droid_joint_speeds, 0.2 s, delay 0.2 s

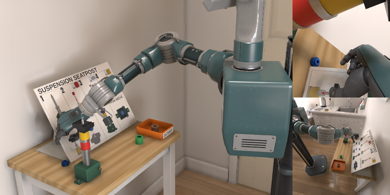R joints 99 46 -118 96 47 -34 26, 659 -163 845, 36 -29 -88, 71 71 6, 38, tips 15 11 124, 15 83 125, 6 44 74, -10 40 66, -21 39 60. Torso joints 611. Base. Camera 137 979 1469, 18 -92 -36, -98 -18 -3

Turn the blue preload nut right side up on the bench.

[-0.07, -0.02, -0.06, 0.03, -0.24, 0.01, 0.23, 0.61, 0.000, 0.000, 0.000, 0.000, 0.000, 0.000, 0.000, 0.000, 0.000, 0.000, 0.000, 0.000, 0.000, 0.000, 0.000, -0.006, 0.000, 0.000, 0.00]
